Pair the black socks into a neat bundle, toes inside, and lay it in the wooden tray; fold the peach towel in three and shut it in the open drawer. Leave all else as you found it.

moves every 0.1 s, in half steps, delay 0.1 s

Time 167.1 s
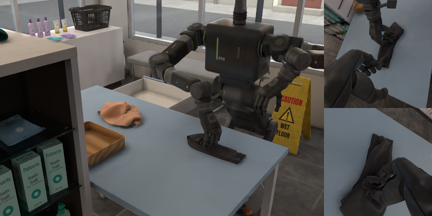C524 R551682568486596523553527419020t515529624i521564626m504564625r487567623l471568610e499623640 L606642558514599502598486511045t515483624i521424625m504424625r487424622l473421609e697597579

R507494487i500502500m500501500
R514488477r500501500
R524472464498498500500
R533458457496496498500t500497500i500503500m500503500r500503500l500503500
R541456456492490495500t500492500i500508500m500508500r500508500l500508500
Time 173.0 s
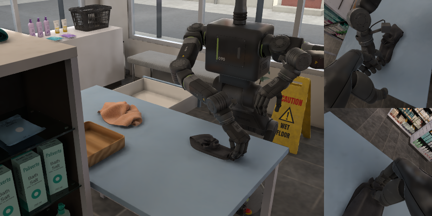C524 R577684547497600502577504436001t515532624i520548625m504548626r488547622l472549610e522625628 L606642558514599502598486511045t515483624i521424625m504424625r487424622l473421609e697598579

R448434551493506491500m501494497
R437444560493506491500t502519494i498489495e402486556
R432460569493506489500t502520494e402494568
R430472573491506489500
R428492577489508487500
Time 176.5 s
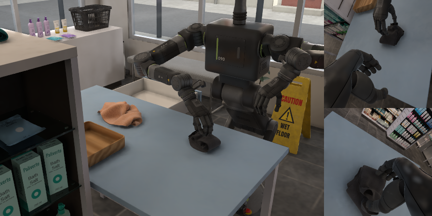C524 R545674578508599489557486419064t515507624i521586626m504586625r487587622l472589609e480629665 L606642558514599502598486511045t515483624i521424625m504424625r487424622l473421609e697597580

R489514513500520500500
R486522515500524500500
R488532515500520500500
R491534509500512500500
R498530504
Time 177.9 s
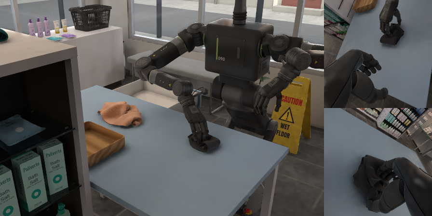C524 R542683581507599487542486410064t515507624i521586626m504586625r487587622l472589609e480637671 L606642558514599502598486511045t515483624i521424625m504424625r487424622l473421609e697597580

hold
R500502502i500496500m500495500r500495500l500495500
Rt500504500i500495500m500495500r500495500l500495500
Rt500504500m500495500r500495500l500495500
Rt500504500i500495500m500495500r500495500l500495500
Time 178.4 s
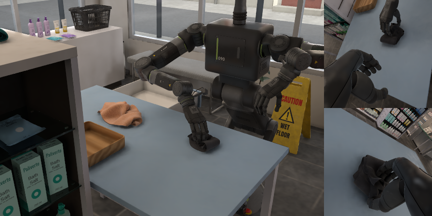C524 R542684581507599487542485410054t515513624i521583626m504582625r487581622l472582609e480637671 L606642558514599502598486511045t515483624i521424625m504424625r487424622l473421609e697597580

Rt500504500i500495500m500495500r500495500l500495500
Rt500504500i500495500m500495500r500495500l500495500
Rt500504500i500495500m500495500r500495500l500495500
Rt500504500i500495500m500495500r500495500l500495500
Rt500504500i500494500m500494500r500495500l500495500
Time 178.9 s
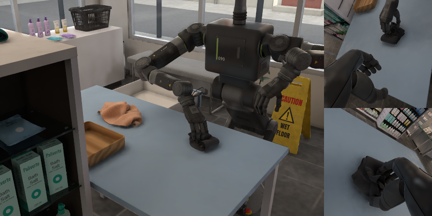C524 R542684581507599487542485410043t515519624i521578626m504576626r487573622l472573609e480637671 L606642558514599502598486511045t515483624i521424625m504424625r487424622l473421609e697597580

Rt500504500i500494500m500494500r500495500l500495500
R498502502t500504500i500494500m500494500r500495500l500495500
Rt500504500i500494500m500494500r500495500l500495500
Rt500505500i500493500m500494500r500495500l501494500
Rt500505500i500493500m500494500r500495500l501494500
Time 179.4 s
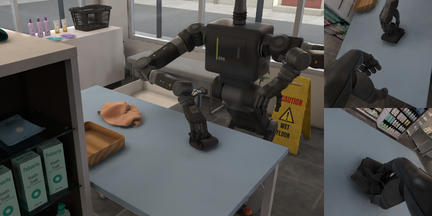C524 R542683581507599487542485410032t515523625i521572626m504569626r487565622l472565609e480637671 L606642558514599502598486511045t515483624i521424625m504424625r487424622l473421609e697597580

Rt500505500i500492499m500493499r500495500l500494500
Rt500506500i500492499m500493499r500494500l500495500
Rt500506499i500492499m500494499r500494500l500495500
Rt500507500i500493500m500494500r500494500l500494500
Rt500507500i500493500m500494500r500494500l500494500
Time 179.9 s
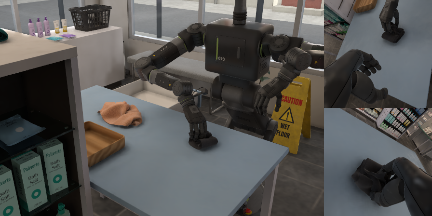C524 R542683581507599487542485410020t515528625i521565626m504562626r487557622l472557609e480637671 L606642558514599502598486511045t515483624i521424625m504424625r487424622l473421609e697597580

R498506502i500492499m500494499r500494500l500494500
Rt501509499i500497499m500493499r500494500
Rt501505499m500493499
R500504504t501507498i500495499m500498499r500501499l500501500
Rt501514496i500491498m500497498l500503500
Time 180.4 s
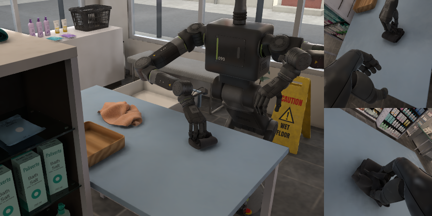C524 R542683581507599487542485411013t514531626i521562626m504557627r487548622l472549610e480637671 L606642558514599502598486511045t515483624i521424625m504424625r487424622l473421609e697597580

Rt502520494i500488497m500495497
R498506502t502523492i499486495m500494497
hold
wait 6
R500490498
R505474490
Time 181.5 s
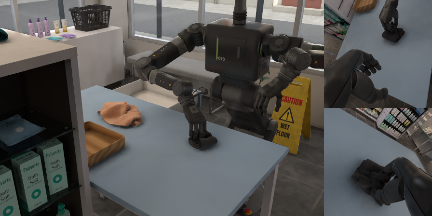C524 R542683581507599487542485411008t514535625i521558626m504557626r487551622l472552610e480637671 L606642558514599502598486511045t515483624i521424625m504424625r487424622l473421609e697597580

R510444479500504500500
R513420471498508500500
R511406469498514500500 L496498502
R505408472496522500500 L492496501
R480420482496530500500 L474494501500504500500
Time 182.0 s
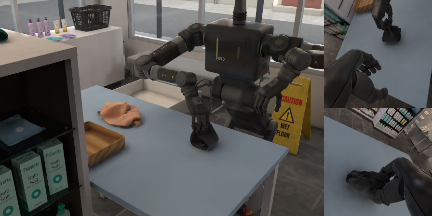C524 R544671576506599486539485409008t513535625i521557626m504557626r487552622l472552610e481631664 L606642558514599502598486511045t515483624i521424625m504424625r487424622l473421609e697598579

R451438491496534500500 L453490503500506502500
R420458498494536499500e480478522 L429488505500508502500
R399470501494536501500 L415484503500508502500
R391476505494534501500 L407484502500510502500
R391480505496534500500 L407484502500510502500
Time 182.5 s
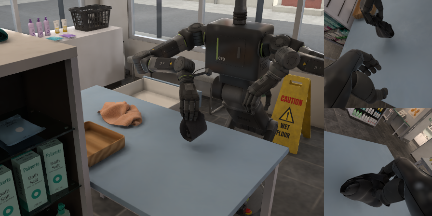C524 R530655572501598481509481402007t512535625i521557626m504557626r487552622l472552610e478626666 L592640558512599501599488506045t515483624i521424625m504424625r487424622l473421609e683612568

R389480506496534500500 L407482504500510504500
R389478506496534502500 L409482504500510504500
R389478506494536501500 L409484506498510504500
R393482507494536501500 L410484513498510504500
R391488507494534501500e489490525 L414486529499512506500
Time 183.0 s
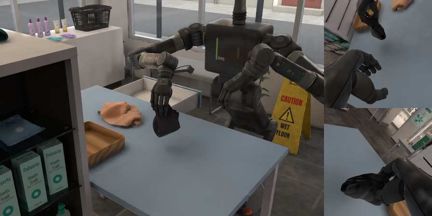C524 R502650572495597477480477405007t512535625i521557626m504557626r487552622l472552610e473624676 L569636558510599500599490497045t515483624i521424625m504424625r487424622l473421609e656621557

R391494507496534504500e490490521 L419490548501512508500
R389498506493536505500e494496515 L422494568501514508500
R391506505493534505500e499504510 L427496581501514510500
R391508505493534505500e499504506 L430496589501516510500
R393508505495534506500 L432498589503514510500
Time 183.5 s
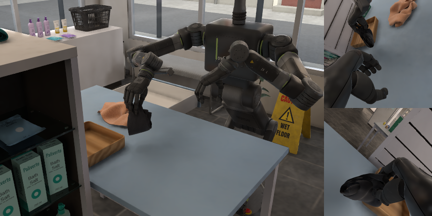C524 R473649572485596475453471417007t511535625i521557626m504557626r487552622l472552610e471623681 L547634570504600500599496485045t515483624i521424625m504424625r487424622l473421609e635623554

R393506505493534505500 L430498587503514510500
R393506503493534505500 L430498587503514512500
R397508503493534505500 L435498584501514510500
R407506502496532504500 L442498576501514510500
R429504503496524504500 L456498558501510508500
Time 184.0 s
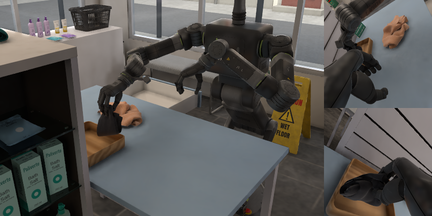C524 R447651573476594477433466433007t511535625i521557626m504557626r487553622l472552610e472624679 L530634590496600502596504474045t515483624i521424625m504424625r487424622l473421609e615627558

R454502501498516504500 L472498541501506506500
R480498500 L488498519
hold
R504496500
Re498494500 L504498500
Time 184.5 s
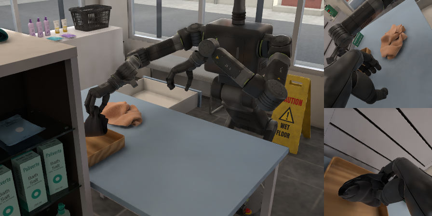C524 R433653573470593479425464445007t511535625i521557625m504557626r487553622l472552610e473624676 L521634601492600502594508468045t515483624i521424625m504424625r487424622l473421609e607627560

hold
hold
hold
hold
hold
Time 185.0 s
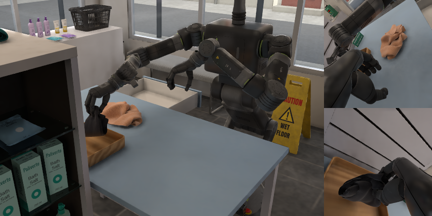C524 R433653573470593479425463445007t511535625i521557625m504557626r487553622l472552610e473623676 L521634601492600502594508468045t515483624i521424625m504424625r487424622l473421609e607627560

R506496501 L506498499
hold
hold
hold
hold
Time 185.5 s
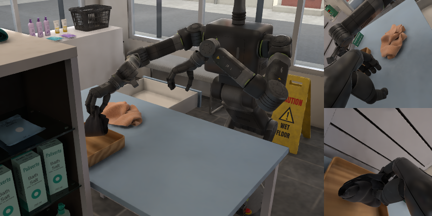C524 R433653573470593479425463445007t511535625i521557625m504557626r487553622l472552610e473624676 L521634601492600502594508468045t515483624i521424625m504424625r487424622l473421609e607627560

hold
hold
hold
hold
hold
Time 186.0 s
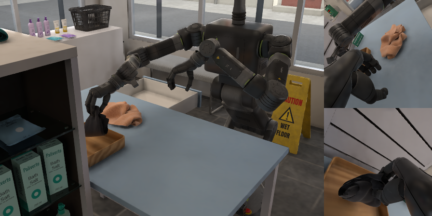C524 R433653573470593479425463445007t511535625i521557625m504557626r487553622l472552610e473624676 L521634601492600502594508468045t515483624i521424625m504424625r487424622l473421609e607627560

hold
hold
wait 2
R493504493498502502500
R482514484
R463530472496500504500
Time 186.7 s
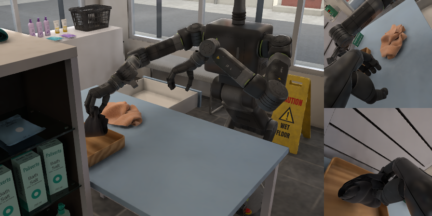C524 R432654572470593478425463446007t511535625i521557625m504557626r487553622l472552610e473624676 L521634601492600502594508468045t515483624i521424625m504424625r487424622l473421609e607627560

R449540464495500506500
R444550462495500508500
R449554466495500508500
R472556483495500506500
R498556500
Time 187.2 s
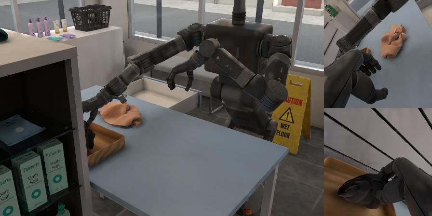C524 R420666563466591475427458447007t511535625i521557625m504557626r487553622l472552610e479626665 L521634601492600502594508468045t515483624i521424625m504424625r487424622l473421609e607627560

R519552514500500498500
R530548521505500492500e499516514
R530538521509502489500
R526528517509500487500
R519518512507500489500
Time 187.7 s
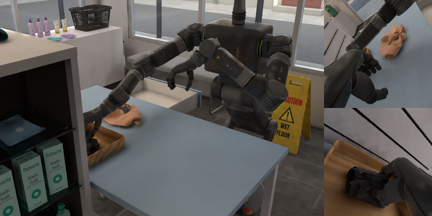C524 R424678567470593479424463446007t511535625i521557625m504557626r487553622l472552610e480631666 L521634601492600502594508468045t515483624i521424625m504424625r487424622l473421609e607627560

R511510507505500492500t506520493i500490496
Rt505513496i500496498m500499499r501503500l499505500
Rt504499499i500506500m500508500r501511500l499512501
Rt504489500i499513500m500511499r501515500l501518500
Rt503486500i500513500m500512500r501511499l501515500
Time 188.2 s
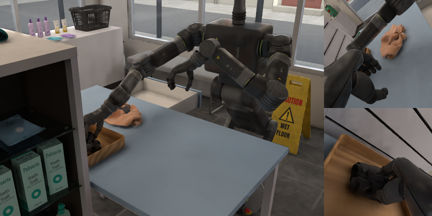C524 R426681568475595481423468445012t513534624i521561625m504562626r487560622l471560610e480632666 L521634601492600502594508468045t515483624i521424625m504424625r487424622l473421609e607627560

Rt502487500i500511500m500511500r500509499l501509499
Rt500495500i500507500m500508500l500505499
hold
Rm501500500
Rt500503500i500501500m500501500r500499500l500499500
Rt501507499i500497500m500499500r500498500l500498500
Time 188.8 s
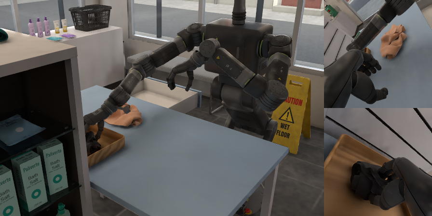C524 R426681568475595481423469444038t515522624i521575625m504575625r488571621l472574609e480632666 L521634601492600502594508468045t515483624i521424625m504424625r487424622l473421609e607627560

Rt501511498i500494499m500498500
Rt501511498i500494499
Rt500507499m500497500r500499500l500498500
Rt500501500r500498500l500497500
Rt500498501i500499500r500497500
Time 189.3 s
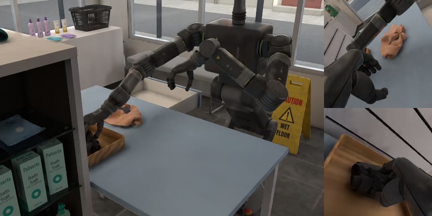C524 R426681568475595481423469444022t516534623i521570625m504572625r488569621l472570609e480632666 L521634601492600502594508468045t515483624i521424625m504424625r487424622l473421609e607627560

Rt500497501l501498500
Rt500497501i500500501
Rl500499500
Rt500498500r500499500l500499500
Rm500499500
R506498503502500498500t500499500l500499500
R509496507502500496500
R519494514505500492500
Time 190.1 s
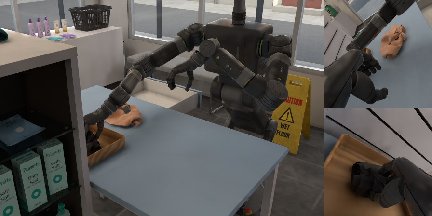C524 R427681568476595482423470444026t515529624i521570626m504571625r488566621l472568609e480632666 L521634601492600502594508468045t515483624i521424625m504424625r487424622l473421609e607627560

R528494521509500489500
R534486524511500487500
R532472523509500487500t500493501i500502500m500501501r500506500l500507500
R526448519507498489500
R518424518507498491500i500501500m500501500l500505500
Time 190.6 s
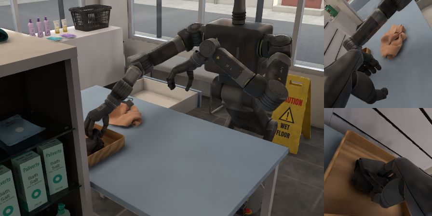C524 R433677574485598489420481443030t515526624i521571626m504571626r488569621l472571609e478630671 L521634601492600502594508468045t515483624i521424625m504424625r487424622l473421609e607627560

R511412525507494493500t500498500
R507420545507490493500
R503438571509482493500t500496500i500504500m500504500r500504500l500504500e469468567
R500458593509476493500t500494500i500506500m500506500r500506500l500506500e468472589
R499468606511472493500
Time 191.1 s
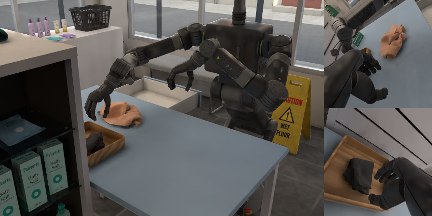C524 R435659585491599494425490434038t515520625i521573626m504574625r488574621l472576609e471623680 L521634601492600503594509468045t515483624i521424625m504424625r487424622l473421609e607627560

R500472611511472493500
R500472611511472493500
R500472611509472493500
R500474611509470493500 L504498500
R501474609511470491500
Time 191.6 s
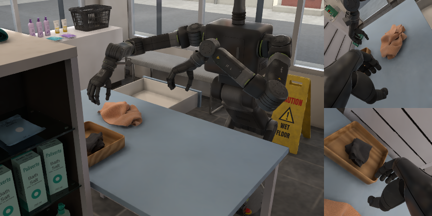C524 R435653613497600501444499417046t515517625i521577626m504577625r488577621l472580609e467617706 L521634601492600502594508468045t515483624i521424625m504424625r487424622l473421609e607627560

R501474609511472491500
R501472609509472493500
R501474609509472493500
R501474603511474493500
R501478585509478493500
